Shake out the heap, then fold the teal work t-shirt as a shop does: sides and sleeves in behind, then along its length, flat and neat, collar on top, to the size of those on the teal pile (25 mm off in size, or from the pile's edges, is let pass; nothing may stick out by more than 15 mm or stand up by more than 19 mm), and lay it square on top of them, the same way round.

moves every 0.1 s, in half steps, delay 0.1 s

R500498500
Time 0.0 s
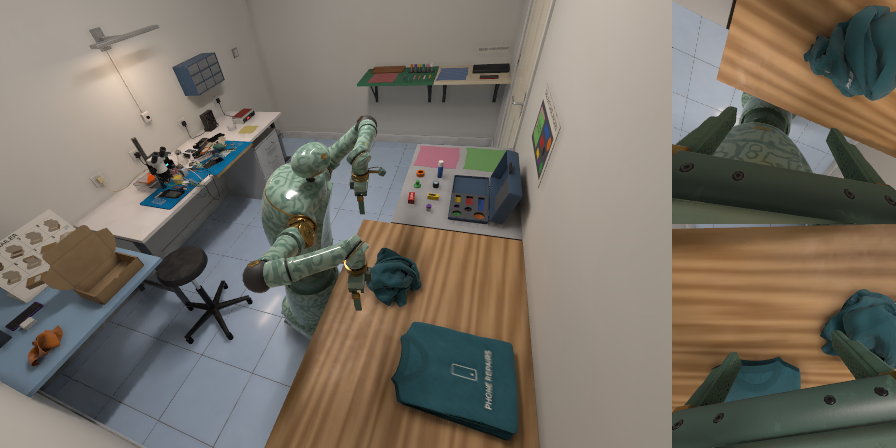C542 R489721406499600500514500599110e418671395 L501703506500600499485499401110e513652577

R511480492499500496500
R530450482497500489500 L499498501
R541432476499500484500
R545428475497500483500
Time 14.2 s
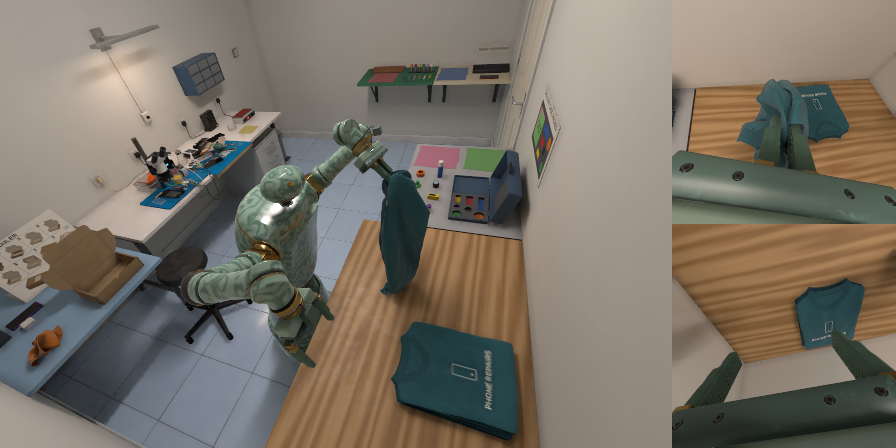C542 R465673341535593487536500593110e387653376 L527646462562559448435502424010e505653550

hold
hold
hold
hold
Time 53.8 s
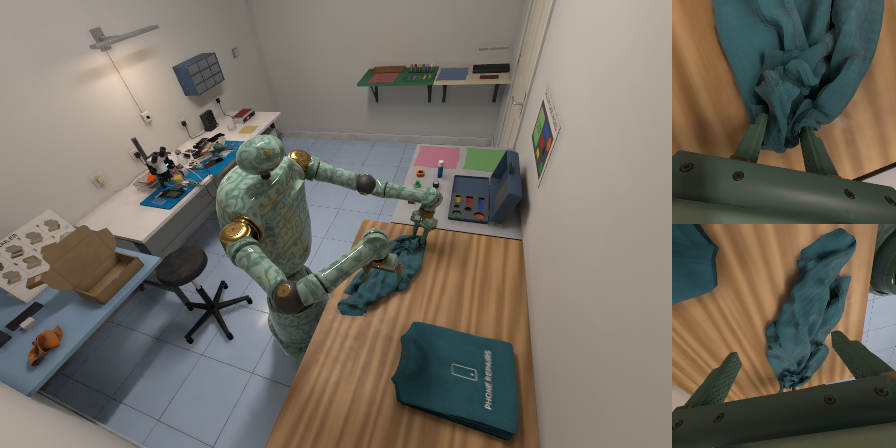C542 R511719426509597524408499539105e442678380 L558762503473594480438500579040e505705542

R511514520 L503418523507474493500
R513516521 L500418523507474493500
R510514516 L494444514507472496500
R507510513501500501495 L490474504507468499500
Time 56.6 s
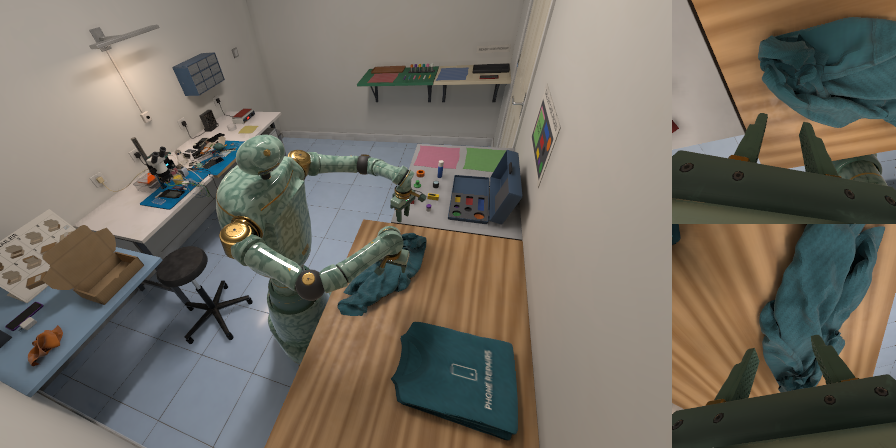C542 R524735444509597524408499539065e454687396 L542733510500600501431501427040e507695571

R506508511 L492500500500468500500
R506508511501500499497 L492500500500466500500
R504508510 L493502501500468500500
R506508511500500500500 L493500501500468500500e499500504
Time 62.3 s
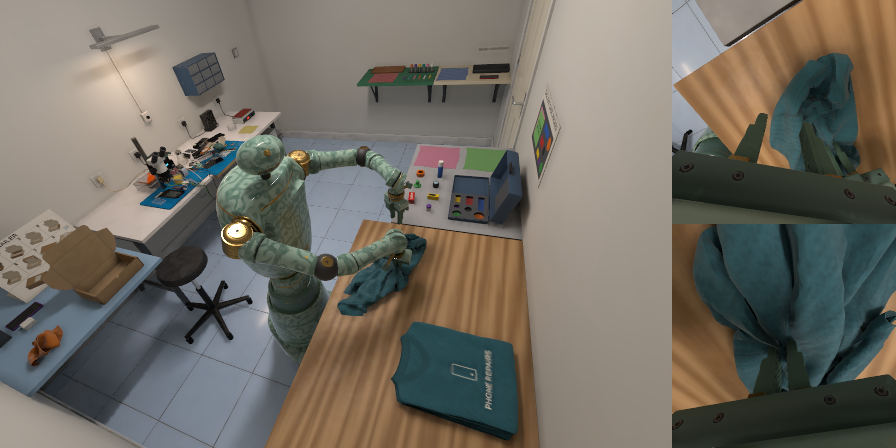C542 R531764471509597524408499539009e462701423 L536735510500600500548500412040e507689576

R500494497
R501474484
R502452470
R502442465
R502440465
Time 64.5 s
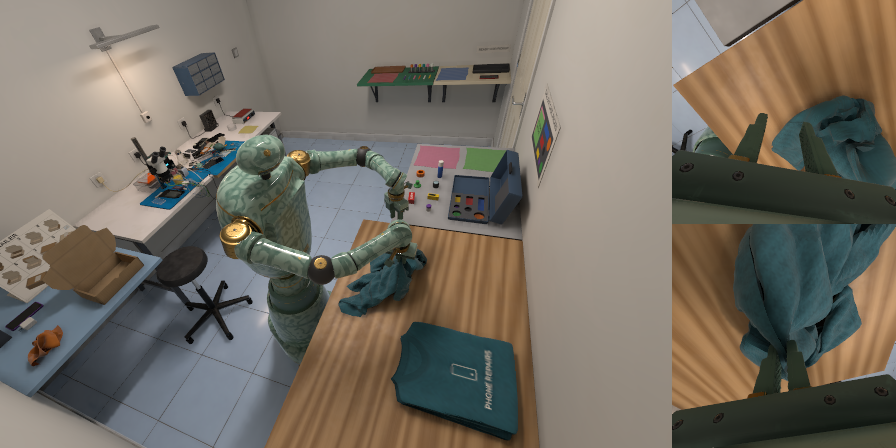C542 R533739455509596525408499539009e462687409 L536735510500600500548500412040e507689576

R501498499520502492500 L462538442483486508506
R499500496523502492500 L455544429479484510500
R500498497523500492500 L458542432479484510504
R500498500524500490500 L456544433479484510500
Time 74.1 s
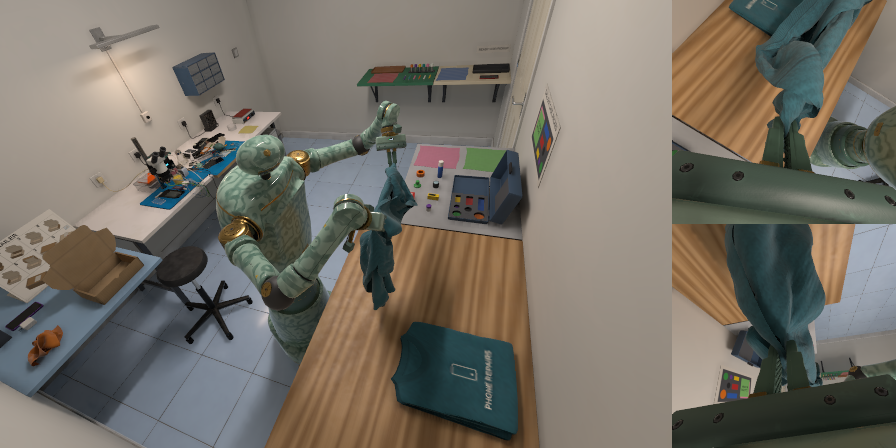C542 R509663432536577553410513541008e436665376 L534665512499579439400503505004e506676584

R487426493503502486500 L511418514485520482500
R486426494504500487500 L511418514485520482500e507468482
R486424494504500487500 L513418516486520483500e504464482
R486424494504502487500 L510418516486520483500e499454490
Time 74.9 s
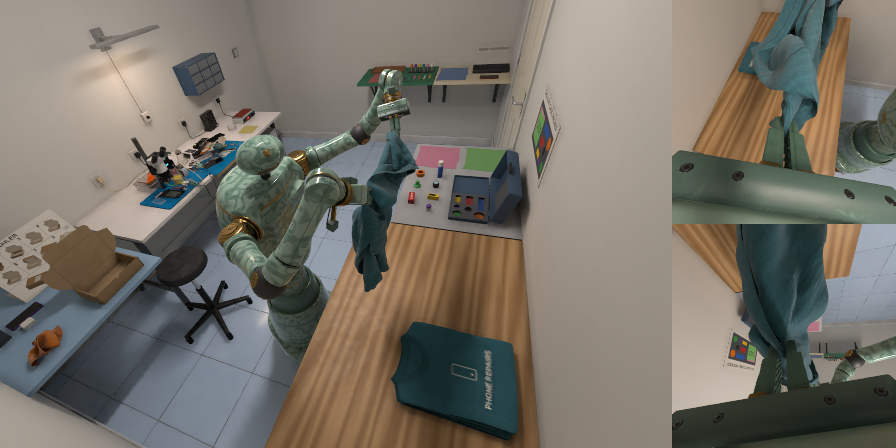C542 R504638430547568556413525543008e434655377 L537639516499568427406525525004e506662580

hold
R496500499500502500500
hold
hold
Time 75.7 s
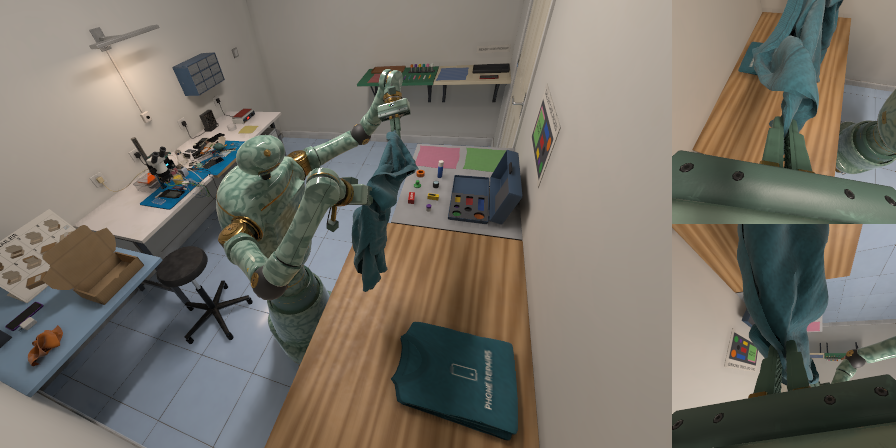C542 R504638430548568556414525544008e434655377 L537638516499568427406525525004e506662580

R497484500e496482501 L497484503e490476513
R494472500e489468503 L497472503e482458521
R494460500499500499500e487456504 L494460506e482450515
R496454499e487448507 L496452504e484444510
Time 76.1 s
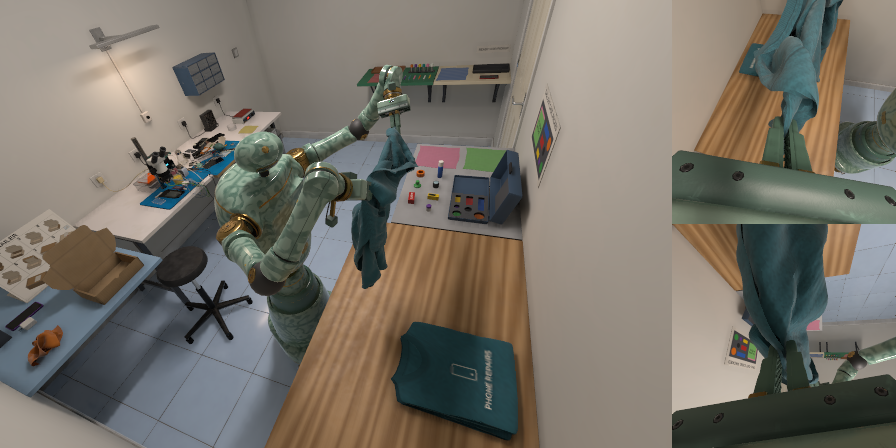C542 R504632430548568556414525544008e433648378 L537632517499568427406525525004e504654582

R499452499e489448508 L500452503e486444506
R500456497e491452508 L501456501e489450503
R500458497e490452507 L500458500e489454503
R499464499e490458504 L499464501e492460503
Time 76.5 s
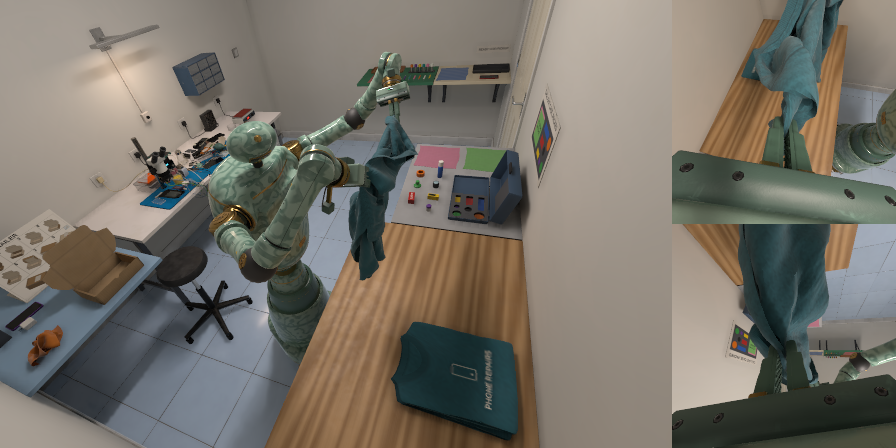C542 R504622430548568556414525544008e430637380 L537622517499568427406525525004e501641583

R499462499e491456506 L500460503e490458501
R501462499e491456506 L501462501e490456501
R501466499e493460504 L500466500e493462501
R499462499e494458506 L499462501e493458501
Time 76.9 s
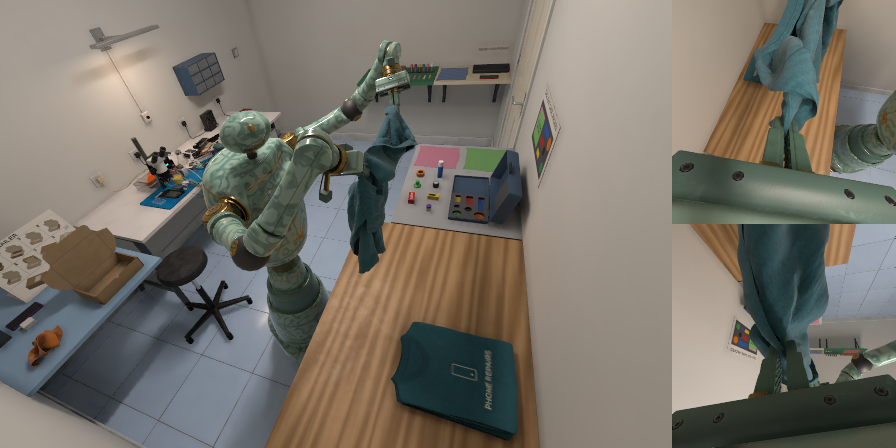C542 R504613430548568556414525544008e429628381 L537613517499568427406525525004e499632582

R499460499e494456506 L501460501e492456500
R499462499e493458504 L501462501e494458500
R501460499e493454504 L501460501e494456500
R503460497e493452504 L500460500e494456500
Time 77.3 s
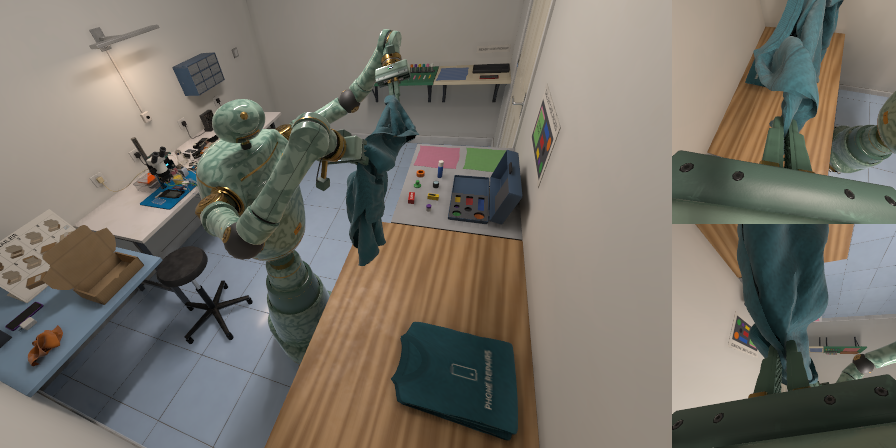C542 R504604430548568556414525544008e428617382 L537604517499568427406525525004e497622582

R500460497e493454504 L500458500e494454500
R500466497e493458501 L501464501e494460503
R500476497e493466499 L501474501e494468506
R500488497e494480497 L501486501e497482503
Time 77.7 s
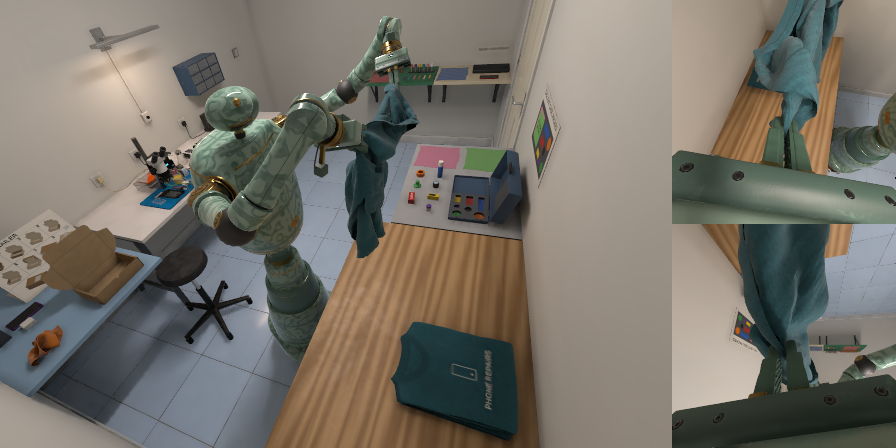C542 R504596430548568556414525544008e426608383 L537596516499568427406525525004e496612582

Re497492500 L501498501e501498501
Le500502500
R500500497
R499498499
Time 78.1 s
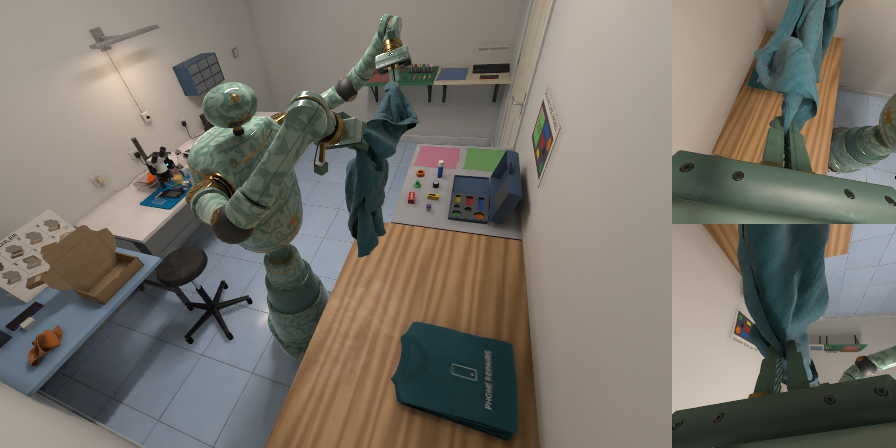C542 R505596430548568555414525544008e426607382 L538596516499568427406525525004e496612582

hold
hold
hold
hold
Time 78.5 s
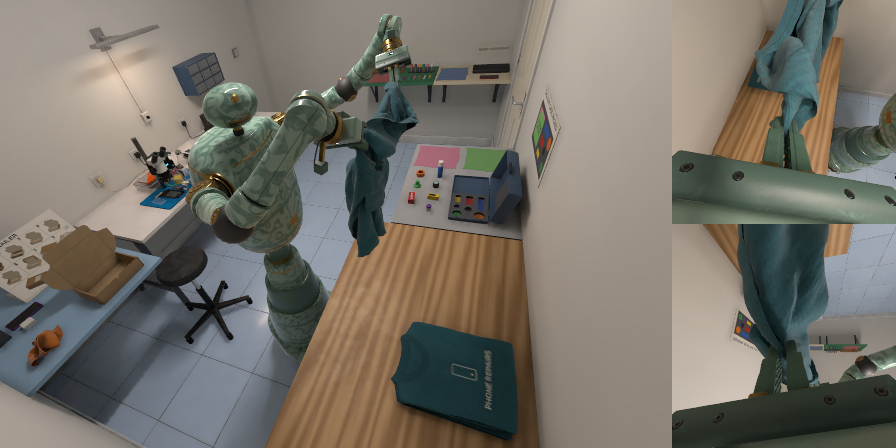C542 R504596430548568555414525544008e426607382 L537596516499568427406525525004e496612582

hold
hold
hold
hold
hold
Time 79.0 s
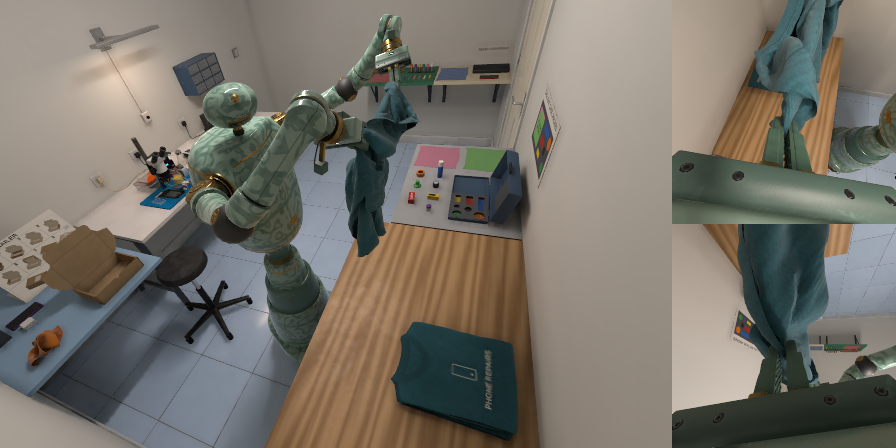C542 R504596430548568555414525544008e426607382 L537596516499568427406525525004e496612582

hold
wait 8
R537608483500500503500 L535608487
R561682473 L558680479
R520546492 L520544494
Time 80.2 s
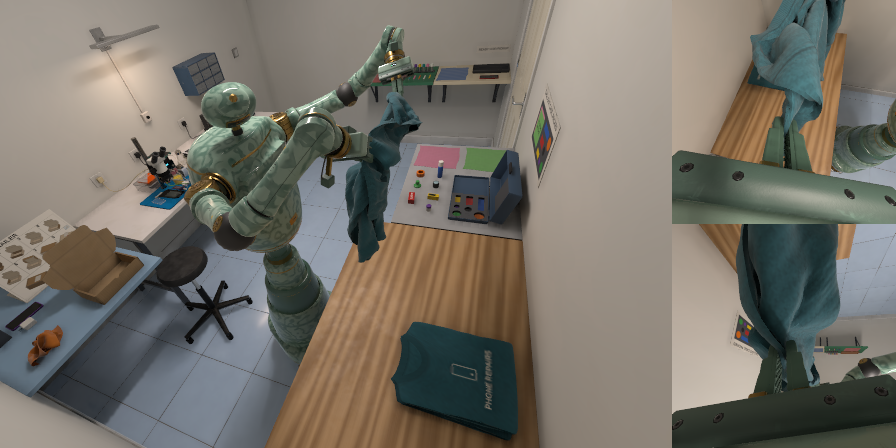C542 R511616427547568556413524544008e427619380 L543616514499568427406525525004e498625584

R463384511 L466386517
R473466507 L476466513
R518612490 L518610493
R517536492 L517534494
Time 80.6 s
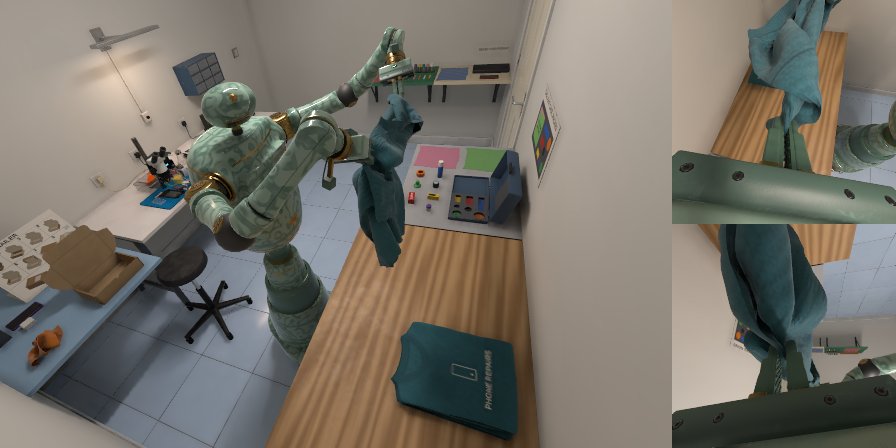C542 R508614428548568556413525543008e427619380 L541614515500568427407526524004e498625584

R477380508 L477380511
R450368518499500499500 L450368521
R456442515 L456440515
R484492504
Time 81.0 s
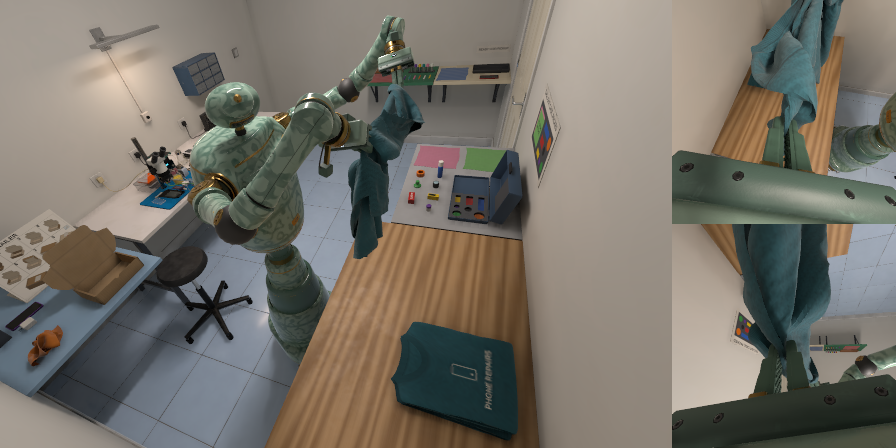C542 R503595430548568555414525544008e426607383 L536595517499568427406525525004e496612582

L513506496
hold
hold
hold
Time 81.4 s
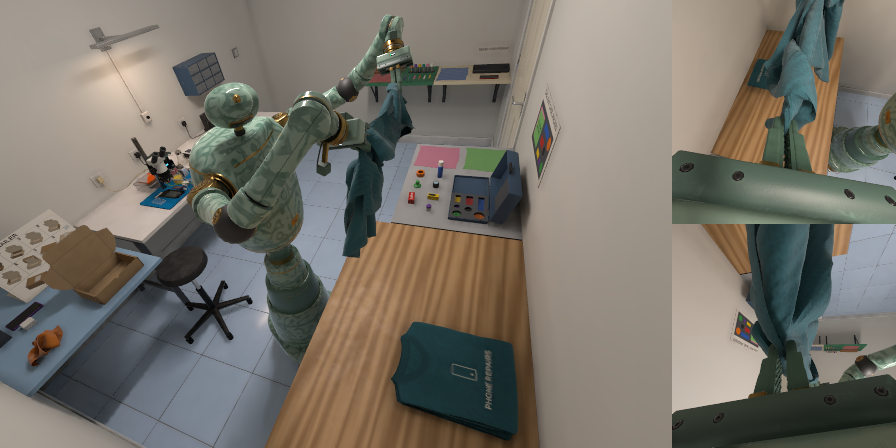C542 R506596429547568556413524544008e426607383 L539597516498569427406524525004e496612582

hold
hold
hold
hold
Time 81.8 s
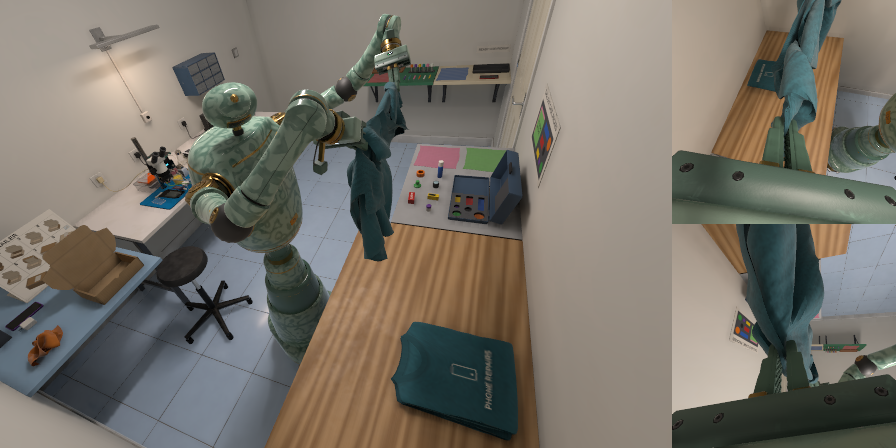C542 R505596430547568556413525544008e426607383 L538596516499568427406525525004e496612582

R494502491
R490500487
R492502483
R496504482
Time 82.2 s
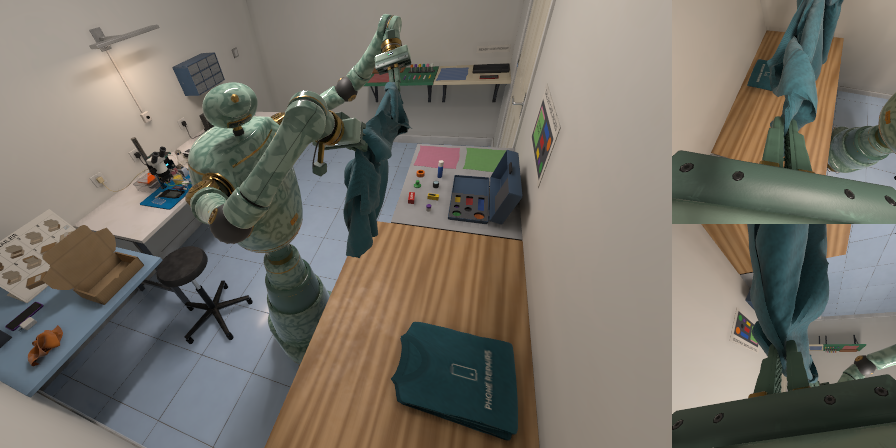C542 R503596428547568556413525544008e425607382 L537596516499568427406525525004e496612582

hold
hold
hold
hold
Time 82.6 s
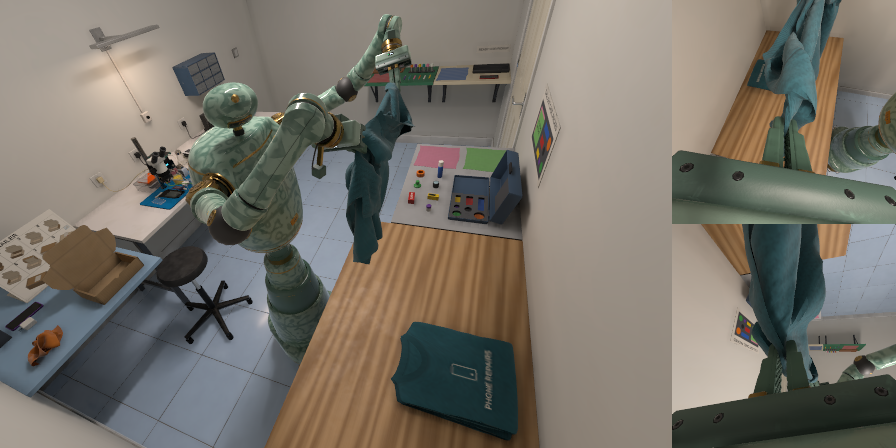C542 R503596427547568556413524544008e424607381 L537596516499568427406525525004e496612582

hold
R497504489
R493504482
R493504479
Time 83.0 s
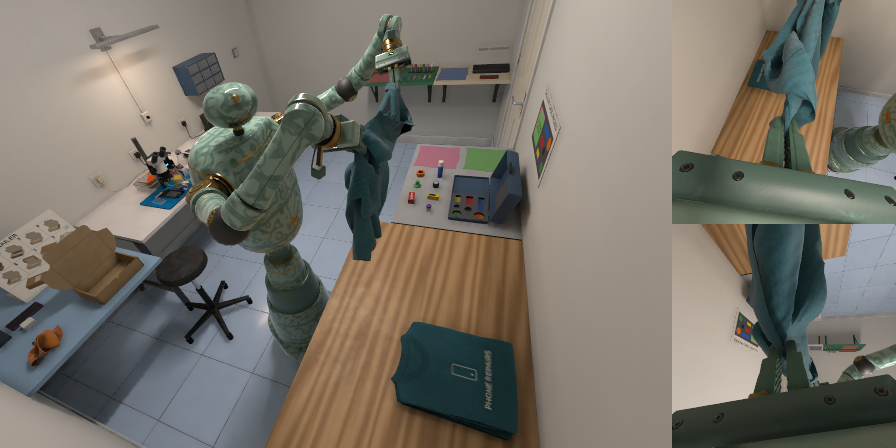C542 R503596425547568556413525543008e424607381 L537596516499568427406525525004e496612582

R493502482
R496502487
hold
hold
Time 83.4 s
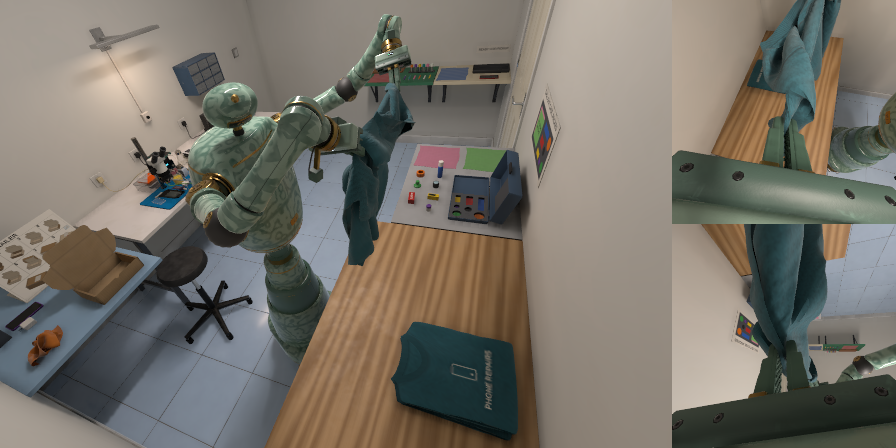C542 R502596423547568556413524543008e423607380 L537596516499568427406525525004e496612582

hold
hold
R496504487
R494504480
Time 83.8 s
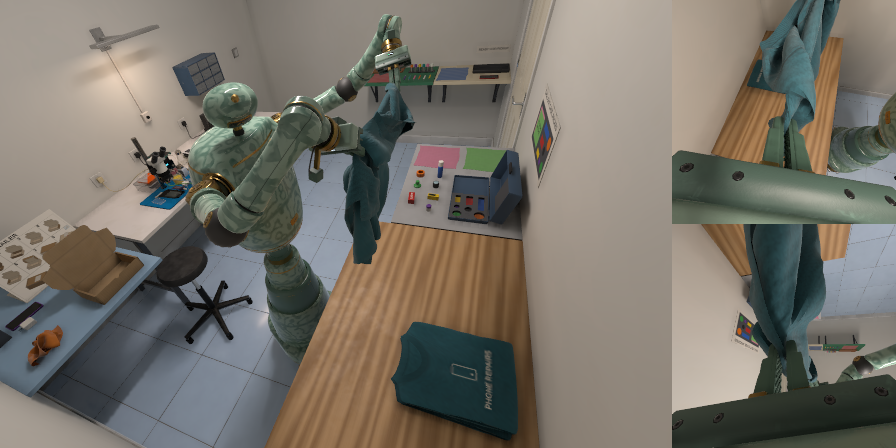C542 R502596423547568556413525543008e422607380 L537596516499568427406525525004e496612582

R494504477
R494502480
R494502486
hold
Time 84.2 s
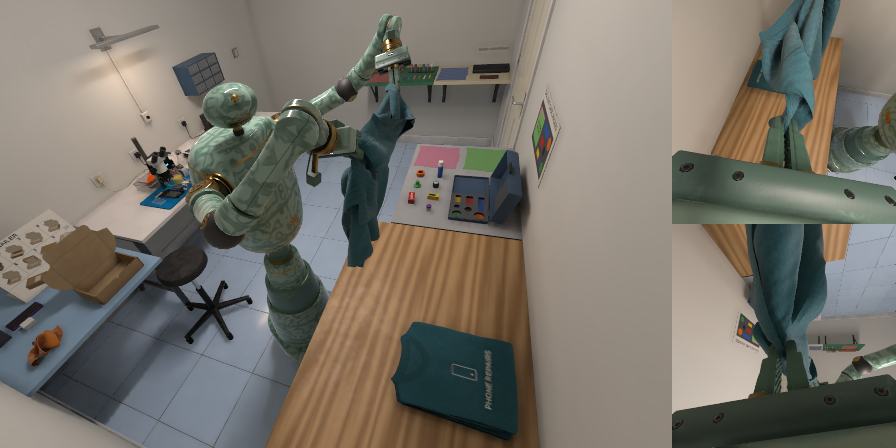C542 R501596420547568556413525543008e421607379 L537596516499568427406525525004e496612582

hold
hold
hold
hold
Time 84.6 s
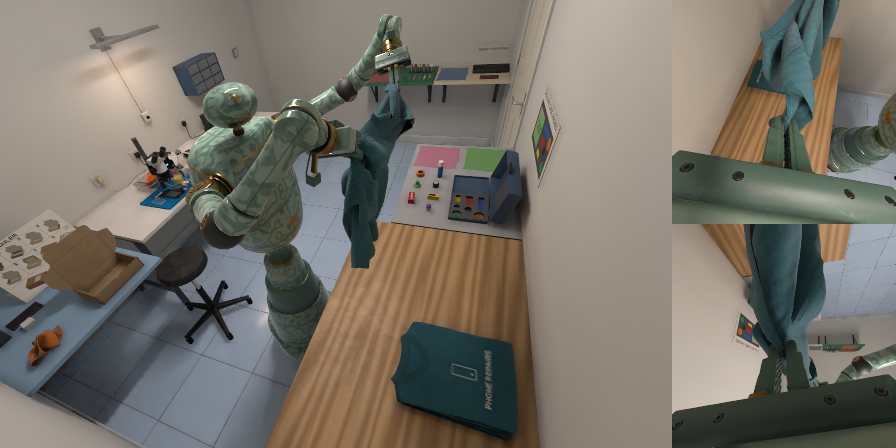C542 R501596420547568556413525543008e421608379 L537596516499568427406525525004e496612582

hold
hold
hold
hold
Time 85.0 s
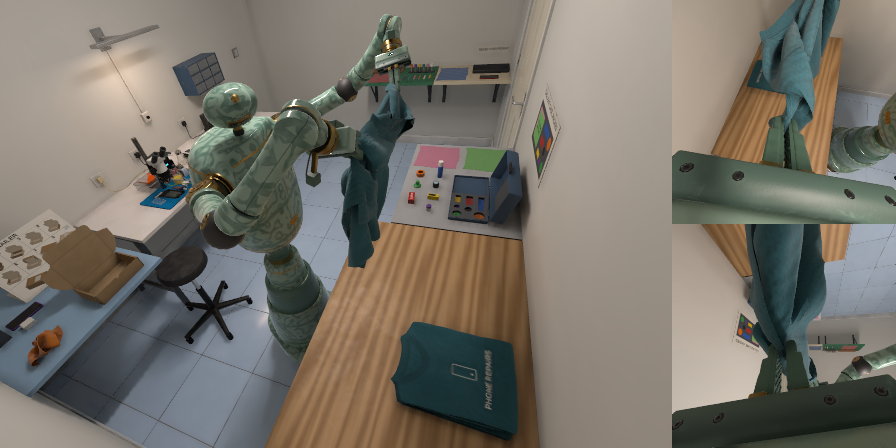C542 R501596420547568556413525543008e421608379 L537596516499568427406525525004e496612582

hold
hold
hold
hold
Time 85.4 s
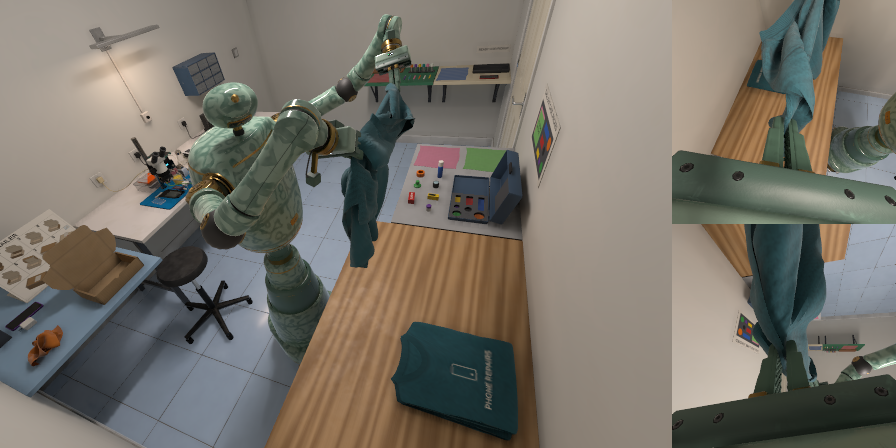C542 R501596420547568556413525543008e421608379 L537596516499568427406525525004e496612582

hold
hold
hold
hold
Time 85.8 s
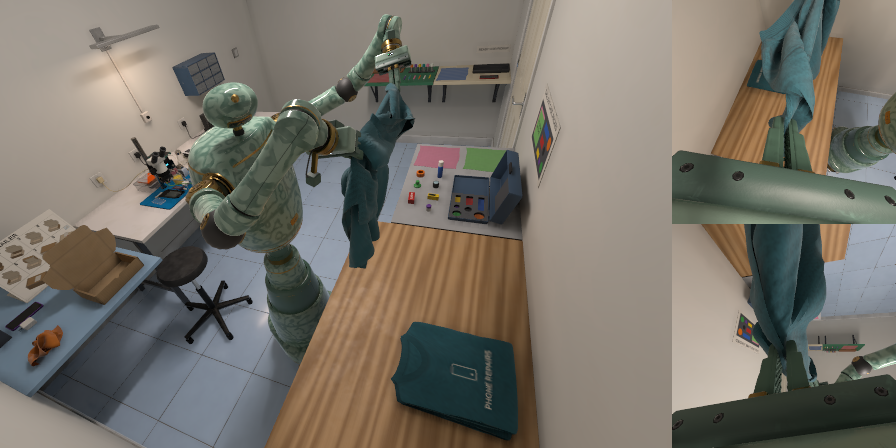C542 R501596420547568556413525543008e421608379 L537596516499568427406525525004e496612582

hold
hold
hold
hold
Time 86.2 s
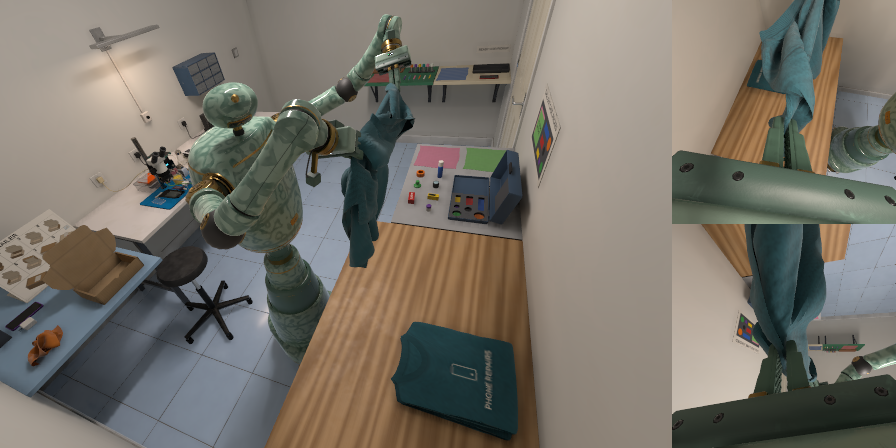C542 R501596420547568556413525543008e421608379 L537596516499568427406525525004e496612582

hold
hold
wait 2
R463508508507502493500 L462506507489500500504
R426512525516502485500 L421512508475500500500
